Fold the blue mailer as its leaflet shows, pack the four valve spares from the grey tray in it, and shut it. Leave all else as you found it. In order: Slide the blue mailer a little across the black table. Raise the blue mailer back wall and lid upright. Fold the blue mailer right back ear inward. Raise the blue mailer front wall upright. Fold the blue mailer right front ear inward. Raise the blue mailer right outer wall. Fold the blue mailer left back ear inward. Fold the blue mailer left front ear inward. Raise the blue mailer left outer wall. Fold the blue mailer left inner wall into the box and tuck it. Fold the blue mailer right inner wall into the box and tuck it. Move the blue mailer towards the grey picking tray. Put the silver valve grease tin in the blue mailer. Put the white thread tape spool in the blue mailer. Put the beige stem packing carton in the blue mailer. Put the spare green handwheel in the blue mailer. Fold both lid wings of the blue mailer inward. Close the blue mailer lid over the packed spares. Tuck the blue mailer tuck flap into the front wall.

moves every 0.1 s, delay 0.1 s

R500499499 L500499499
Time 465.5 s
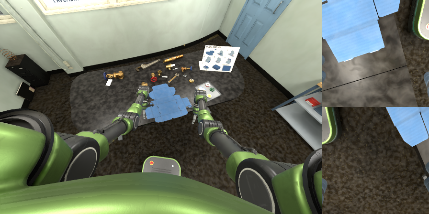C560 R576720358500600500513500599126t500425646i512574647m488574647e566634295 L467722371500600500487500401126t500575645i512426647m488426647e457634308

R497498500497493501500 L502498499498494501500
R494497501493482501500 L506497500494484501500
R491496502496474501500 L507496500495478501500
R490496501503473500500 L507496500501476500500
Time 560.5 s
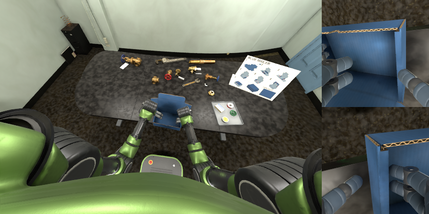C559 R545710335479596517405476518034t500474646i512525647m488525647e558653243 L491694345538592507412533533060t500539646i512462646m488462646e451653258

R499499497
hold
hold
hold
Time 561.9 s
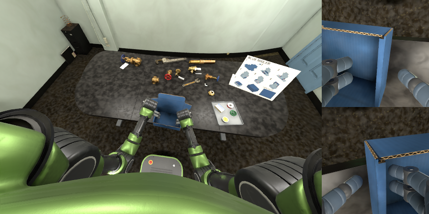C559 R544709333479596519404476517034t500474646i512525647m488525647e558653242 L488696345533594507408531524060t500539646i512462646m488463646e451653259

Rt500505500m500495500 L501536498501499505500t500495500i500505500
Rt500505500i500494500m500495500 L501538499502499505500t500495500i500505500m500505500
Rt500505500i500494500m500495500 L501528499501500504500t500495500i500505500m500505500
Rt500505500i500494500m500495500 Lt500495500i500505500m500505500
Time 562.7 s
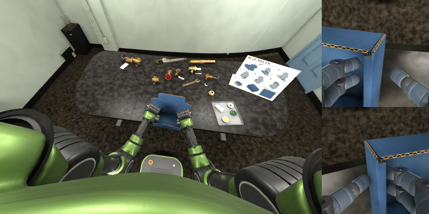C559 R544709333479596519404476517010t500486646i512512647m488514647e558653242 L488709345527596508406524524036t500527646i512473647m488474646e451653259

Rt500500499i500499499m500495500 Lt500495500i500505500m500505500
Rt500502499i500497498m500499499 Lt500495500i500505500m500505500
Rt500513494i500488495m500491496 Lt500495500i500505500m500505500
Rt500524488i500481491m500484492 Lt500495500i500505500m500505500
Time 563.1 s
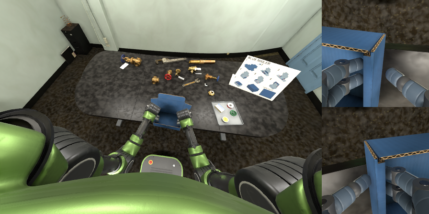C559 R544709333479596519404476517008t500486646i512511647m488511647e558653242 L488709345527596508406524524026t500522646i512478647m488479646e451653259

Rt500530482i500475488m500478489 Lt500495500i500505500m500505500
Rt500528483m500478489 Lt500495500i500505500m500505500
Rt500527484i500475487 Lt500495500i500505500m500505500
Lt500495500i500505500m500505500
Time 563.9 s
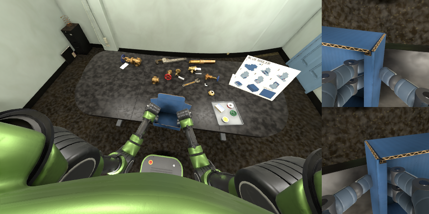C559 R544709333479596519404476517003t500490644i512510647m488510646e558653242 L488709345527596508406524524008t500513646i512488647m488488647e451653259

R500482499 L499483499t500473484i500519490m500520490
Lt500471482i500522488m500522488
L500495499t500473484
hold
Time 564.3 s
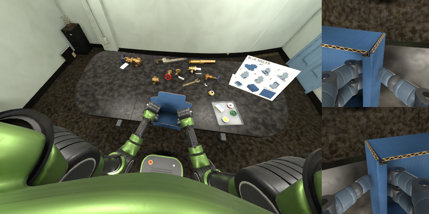C559 R544704333479596519404476517003t500490644i512510647m488510646e558653242 L488705345527596508406524524003t500510644i512489646m488489646e451653259

hold
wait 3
R499497499 L500497499
R499490499e500491501 L500490499e500491500
R499481499e500482501 L500481499e500482500
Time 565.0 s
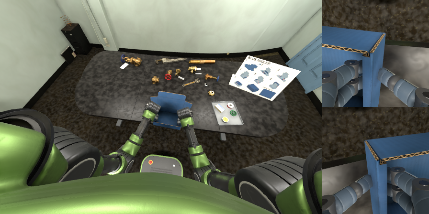C559 R544704333479596518404476517003t500490644i512510647m488510646e558652242 L488704345527596508406524524003t500510644i512489646m488490646e451652259

R500473499e500475501 L500473499e500475500
R500469499e500473501 L500469499e500473501
R500471499e500473501 L500470499e500473501
R500477500e500474501 L500477499e500474500
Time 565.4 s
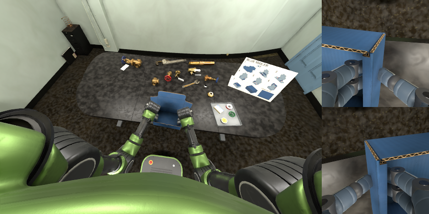C559 R544703333479596518404476517003t500490644i512510647m488510646e558652242 L488703345527596508406524524003t500510644i512489646m488490646e451652259

L500486499
L500494499
Rt500526485m500478488
hold
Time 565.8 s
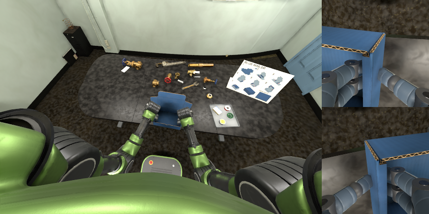C559 R544704333479596518404476517003t500490644i512510647m488510646e558653242 L488704345527596508406524524003t500510644i512489646m488490646e451653259

hold
B500499500
B501492502
B501480504
B502468507
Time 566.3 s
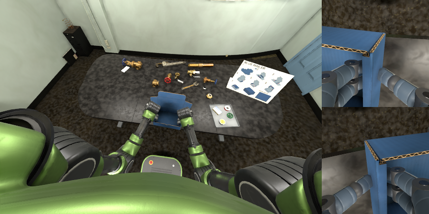C559 R545704333480596518404477517003t500490644i512510647m488510646e559653242 L489704345527596508406525524003t500510644i512489646m488490646e453653259

R505500498 Lt500475485m500523488 B503458509
B504449511
B504443512
B504440512
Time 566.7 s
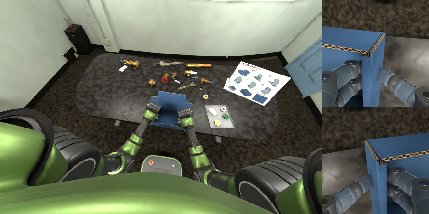C559 R545704333479596518404476517003t500490644i512510647m488510646e562653242 L489704345527596508406524524003t500510644i512489646m488490646e455653259

B504439513
B504441513
B504446512
B503452510
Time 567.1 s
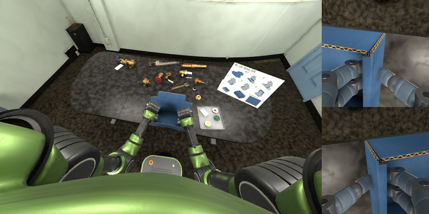C559 R544704333479596518404476517003t500490644i512510647m488510646e557653242 L488704345527596508406524524003t500510644i512489646m488490646e451653259

B502460508
B502471506
B501483504
hold
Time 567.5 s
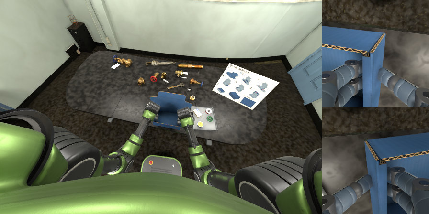C559 R543704333479596518404476517003t500490644i512510647m488510646e556653242 L487704345526596508406524524003t500510644i512489646m488490646e450653259

hold
hold
hold
hold
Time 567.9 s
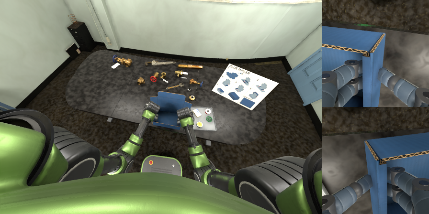C559 R544704333480596518404476517003t500490644i512510647m488510646e559653242 L488704345527596508406524524003t500510644i512489646m488490646e452653259

hold
hold
hold
hold
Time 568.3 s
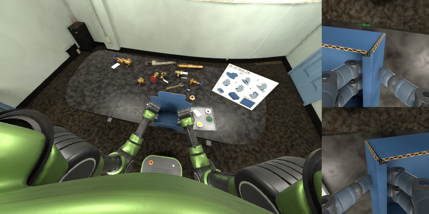C559 R544704333479596518404476517003t500490644i512510647m488510646e557653242 L488704345527596508406524524003t500510644i512489646m488490646e451653259

R509502515500498500500 L509502511500498500500
R520505530500496500500t500525486m500477488 L519505522500496500500
R529508543500494500500 L528508532500494500500t500475486i500523488m500523487
R531512545500494500500 L530511534500494500500
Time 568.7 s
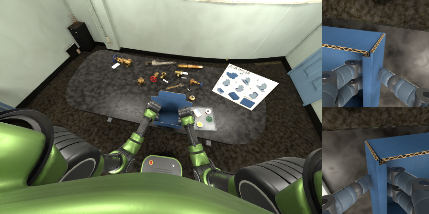C559 R548705339479596518404476515003t500489644i512510647m488510646e557652248 L492705349526596509405524521003t500510644i512489646m488490646e455652266

R526520538501495500500 L525519528500495500500
R518528526 L518527519
R510532514501498500500 L510532509
R504532505 L504533503501499499500
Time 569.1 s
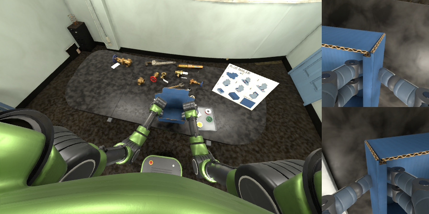C560 R555712350478596516403476510003t500489644i512510647m488510646e557651256 L499712357525596509404524517003t500510644i512490646m488490646e460650273

R501529501 L501529501
R500525500 L500525500
R500517499 L500516500
hold
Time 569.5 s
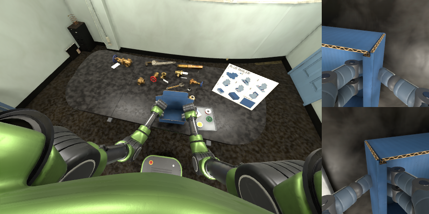C559 R556721351478596517403476509003t500489644i512510647m488510646e557651258 L499721358526596510404524516003t500510644i512490646m488490646e461650275

hold
hold
hold
R499501499t500513494i500487494m500488494 L500501499t500487495i500512495m500512495
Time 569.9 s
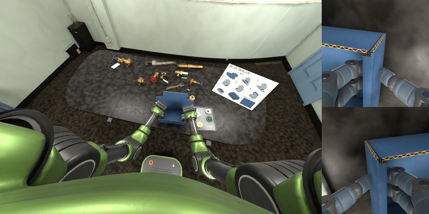C559 R556722351478596517403476509003t500489644i512510647m488510646e557651258 L500722359526596510404524516003t500510644i512490646m488490646e461650275

Rt500499500i500499500m500499500 Lt500501500i500501500m500501500
Rt500499500i500501500m500501500 Lt500502500i500499500m500499500
Rt500498500i500503500m500503500 Lt500502500i500497500m500498500
Rt500497500i500504500m500504500 Lt500503500i500496500m500496500
Rt500492500i500510500m500508500 Lt500508500i500492500m500492500
Rt500484500i500515499m500513500 Lt500512500i500491500m500490500
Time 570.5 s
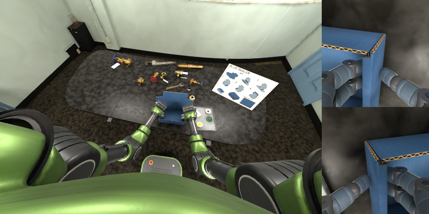C559 R556723351478596517403476509013t500484645i512515647m488515646e557651258 L499723358526596510404524516013t500515645i512485646m488485646e461649275

Rt500488500i500512499 Lt500509500
Rt500493501i500507500
hold
Li500499500
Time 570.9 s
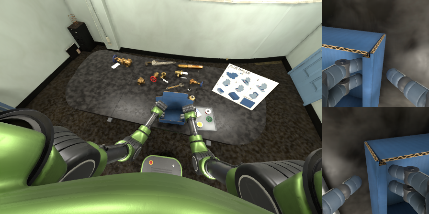C559 R556723351478596517403476509036t500473645i512526647m488525646e557651258 L500723358526596510404524516030t500524645i512478646m488477646e461650275

Lt500500501
R500489499 L499489499
R500470499500500499500 L499472499500500499500
R495457501501502497500 L495460501499499495500
R486454504504505495500 L489457505498498489500
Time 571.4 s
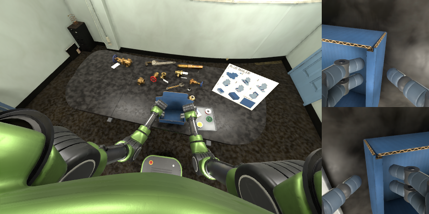C559 R556716351479596517403477510036t500473646i512526647m488526646e557651257 L499717358528596510405526516030t500524646i512477646m488477646e460650274

R473465508508512491500 L480464512497496482500
R458482513515521486500 L470474519496494475500
R454503515514522486500 L463483525495493469500
R460524512507517489500 L458488528495492466500
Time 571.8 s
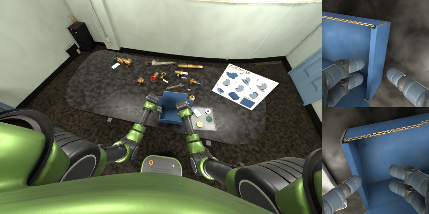C559 R546709355495595531404487525036t500473646i512526647m488526646e553651259 L492707364549587508413548509030t500524646i512477646m488477646e455650275

R472540508499509494500 L457489529495491465500
R484550504494504498500 L458490530495491465500
R492550501493502501500 L465489533496492468500
R497543499 L475489540497493474500
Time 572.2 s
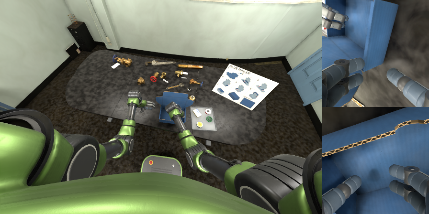C559 R539721357502596529406493532036t500473646i512526647m488526646e550649265 L481704372575566509434575499030t500524646i512477646m488477646e451649279

R499531498 L491490547498495482500
R500518498 L507493552499497490500
L523499545
L535507531
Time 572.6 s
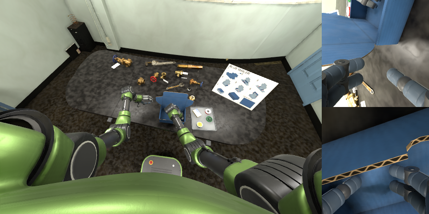C559 R539728358503596527406494534036t500473645i512526646m488526646e548647272 L480701390586550511451587494030t500524646i512477646m488477646e446641300

L536510517
Rt500501500i500498500m500499500 L525507507
Rt500504499i500495499m500496499
Rt500508499i500493499m500494499
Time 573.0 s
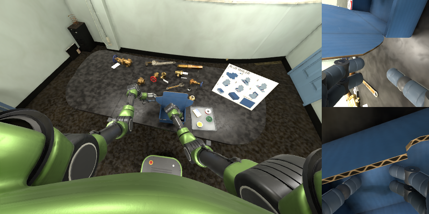C559 R539728358503597526406494534036t500473644i512526646m488525646e547646272 L489704394586550512451587494030t500524646i512477646m488477646e449638305

R500511497500499501500t500509499i500492499m500493499
Rt500511498i500490498m500494498
Ri500491499m500496499
Rt500503500i500495500m500501500
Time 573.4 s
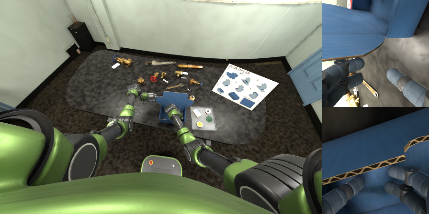C559 R538729358502596526406493533022t500481642i512523644m488518644e548646272 L489704393586550512451587494030t500524646i512477646m488477646e450638305

Rt500498501i500498501m500503501
Rt500496502i500499502m500505501 L502499500
Rt500495503i500500502m500504501 L502499500
Rt500494503i500501502m500504501
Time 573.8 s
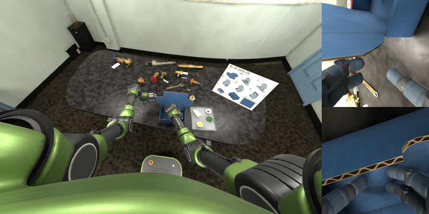C559 R538729358501596527406492533023t500482642i512523644m488521645e548647272 L489704393586550512451587494030t500524646i512477646m488477646e450638305

Rt500493503
hold
Rt500492503i500502502
Rm500501500
L501499498
L503499489
Rm500501500 L505500478501500500500
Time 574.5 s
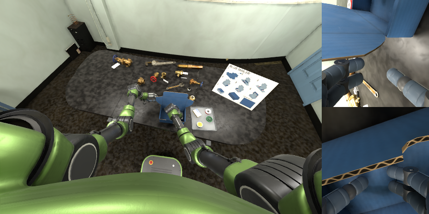C559 R538729358501596527406492533025t500482642i512523644m488524646e548647272 L489704393586550512451587494030t500524646i512477646m488477646e450639304

L504500470
L503500465
L506500464
L512500465
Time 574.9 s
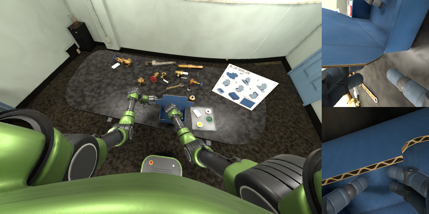C559 R538729358501596527406492533025t500482643i512523644m488525646e548647272 L490704384586550512450587495030t500524646i512478646m488477646e450643295

L520500468i500498501
L527500473i500497501
L533500480i500496501
L534500487
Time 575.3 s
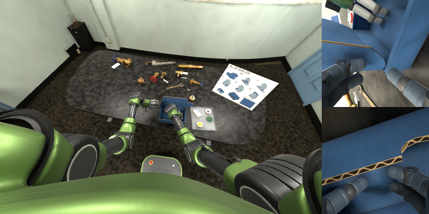C559 R538729358502596527406492533025t500482643i512523644m488525646e548647272 L497704375586550512451587495029t500524646i512479646m488477646e452648283

R503509496 L527500493i500495501
L514500498
L492500502i500499501
L472500506i500501500m500496502
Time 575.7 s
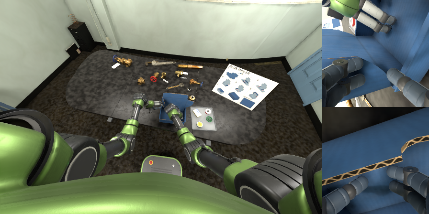C559 R538729359502596527406492533025t500482643i512523644m488525646e548647272 L503704373586550512451587494030t500524646i512475647m488480645e453648282

L456499512i500502500
L448499512500499501500m500499501
L448497497498497507500
L453495476497495513500
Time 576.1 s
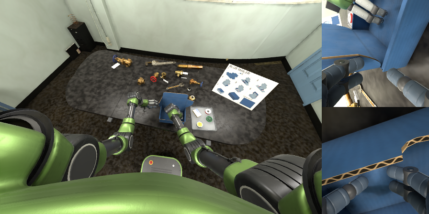C559 R538729358501596527406492533025t500482643i512523644m488525646e548647272 L487704376585551513450586494030t500524646i512477647m488476647e449648284

L458493457496493519500
L464492448495493520500
L475494459496495515500
L487496476498497509500
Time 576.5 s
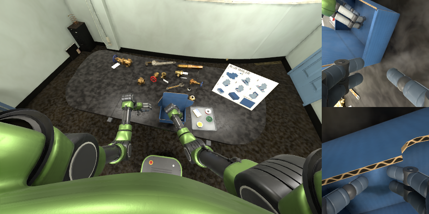C559 R538729359501596527406492533025t500482643i512523644m488525646e548647272 L474702362573567516435575486030t500524646i512477647m488476647e449652270

hold
hold
hold
hold
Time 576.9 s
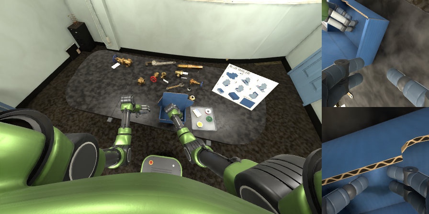C559 R538729359501596527406492533025t500482643i512523644m488525646e548647272 L473702360570569516432572485030t500524646i512477647m488476647e449652268

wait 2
R505485496501500500500t500490503i500504502m500502500
R507462495502500499500t500485503i500509502m500507501
R512444494504500499500t500481502i500514501m500512500
R517439490504499499500t500485500i500513500m500513500
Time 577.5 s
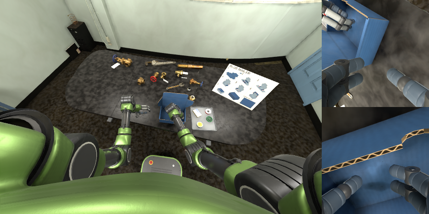C560 R539723357502596527406492533040t500471645i512528646m488529647e548647268 L473702359570569516432572485030t500524646i512477647m488476647e448652267

R530451484503497499500t500490500
R543465479501495498500i500505500m500505500
R555481474499494497500 L500500499
R564492471498493497500
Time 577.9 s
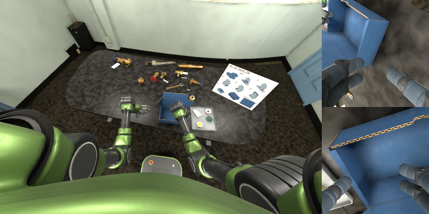C559 R551707352502595530404493528063t500459646i512539646m488539646e554651256 L473701360570569516432572485030t500524646i512477647m488476647e449652267

R569498468497492497500
R570500467498492496500
R570501466498492496500
R568503467498493496500
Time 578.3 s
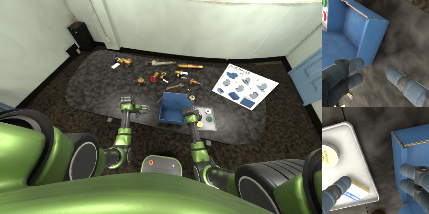C559 R570707343502596528402496521063t500459646i512540646m488540646e557653247 L473702360570569516432572485030t500524646i512477647m488476647e448652267

R557512476498494497500
R543521485498495497500
R526520493499497498500
hold
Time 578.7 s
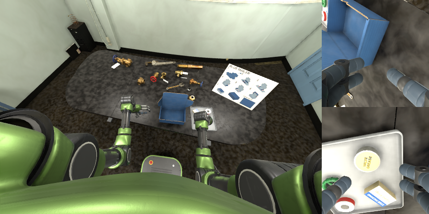C559 R588712336503597525401499514063t500459646i512540646m488540646e558653239 L473702360570569516432572485030t500524646i512477647m488476647e448652267

hold
hold
hold
hold
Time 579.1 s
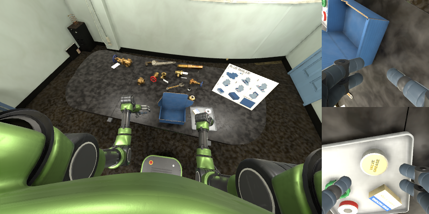C559 R590713336503597526401500514063t500459646i512540646m488540646e558653239 L473702360570569516432572485030t500524646i512477647m488476647e448652267

R501509501
R502517504
R502524506
R502526507
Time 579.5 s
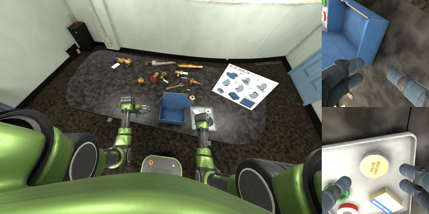C559 R590718337504597525401500514063t500459646i512540646m488540646e558653240 L473702360570569516432572485030t500524646i512477647m488476647e448652267

R502527506
R502526506
R501519504
hold
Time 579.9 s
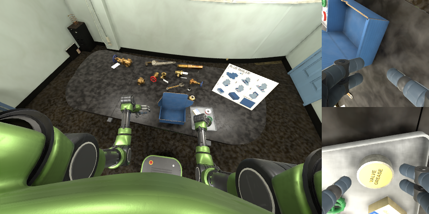C559 R591726339504597525401500514063t500459646i512540646m488540646e559653244 L473702360570569516432572485030t500524646i512477647m488476647e448652267

hold
hold
hold
Rt500504500i500496500m500496500
Rt500505500i500495500m500495500
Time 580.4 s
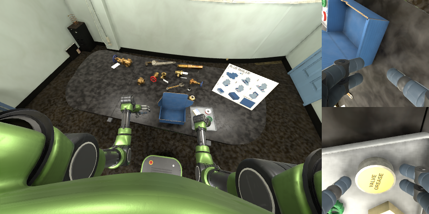C559 R591727339504597526401500514063t500459646i512539646m488539646e559653244 L473702360570569516432572485030t500524646i512477647m488476647e448652267

Rt500505500m500495500
Rt500505500i500495500m500495500
Rt500505500i500495500m500495500
Rt500505500i500495500m500495500
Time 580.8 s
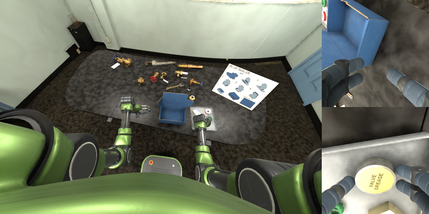C559 R591727339504597526401500514052t500465646i512534646m488534647e559653244 L473702360570569516432572485030t500524646i512477647m488476647e448652267

Rt500505500i500495500m500495500
Rt500501500i500500501m500495500
Rt500502500i500499500m500499500
Rt500507498i500495499m500496499
Rt500511497i500491498m500493498
Rt500512497i500491498m500492498
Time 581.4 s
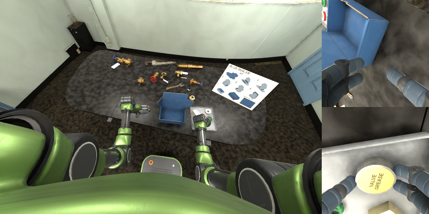C559 R591727339504597526401500514046t500468645i512532647m488530647e559653244 L473702360570569516432572485030t500524646i512477647m488476647e448652267

Ri500490498m500491498
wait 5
R500496499
R500478499
R499459500
